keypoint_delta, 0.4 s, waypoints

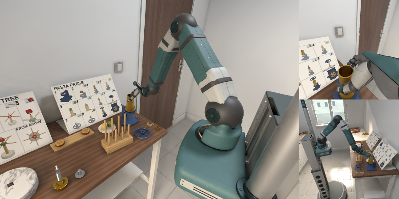R -85 475 948, -67 73 15, 17 -4 98, 67, tips 15 6 124, 24 88 126, 6 88 125. Base. Camera 1528, 4 45 89, 100 -8 0

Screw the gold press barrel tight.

R445471517651563461561556469t500496500i500504500m500504500 B500500500
